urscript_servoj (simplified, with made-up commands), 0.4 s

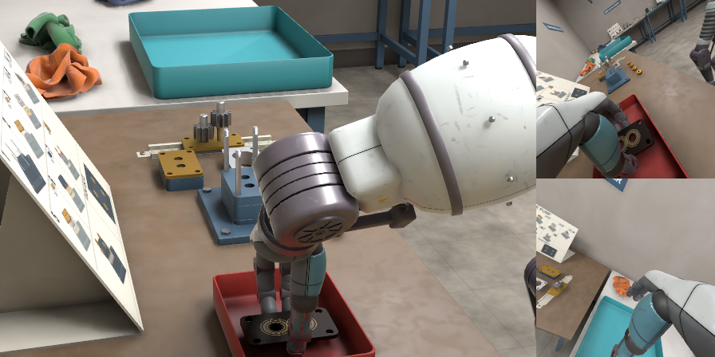R joints 30 106 -4 127 85 -58 42, 545 -429 444, 0 0 -100, 100 0 0, 119, tips 21 -14 152, 30 130 154, 6 130 155. L joints 79 59 -83 62 127 -67 -96, 696 488 27, 1 -2 -100, -12 99 -2, 54, tips 21 -20 153, 34 -94 155, 9 -94 155. Torso joints 523. Camera 837 1342 585, -12 -91 -40, -99 13 1
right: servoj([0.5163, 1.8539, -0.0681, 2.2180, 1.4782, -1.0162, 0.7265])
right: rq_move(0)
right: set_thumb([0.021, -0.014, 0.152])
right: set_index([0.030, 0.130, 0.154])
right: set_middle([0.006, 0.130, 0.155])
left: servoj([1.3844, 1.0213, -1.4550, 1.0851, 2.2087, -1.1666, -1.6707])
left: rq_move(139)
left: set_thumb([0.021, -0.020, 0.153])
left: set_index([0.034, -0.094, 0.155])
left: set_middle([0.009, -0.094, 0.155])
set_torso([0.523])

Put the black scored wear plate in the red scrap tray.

right: servoj([0.5152, 1.8537, -0.0674, 2.2179, 1.4780, -1.0161, 0.7267])
left: servoj([1.3853, 1.0221, -1.4553, 1.0863, 2.2083, -1.1668, -1.6694])
left: rq_move(135)
left: set_thumb([0.021, -0.019, 0.153])
left: set_index([0.034, -0.095, 0.155])
left: set_middle([0.009, -0.096, 0.155])
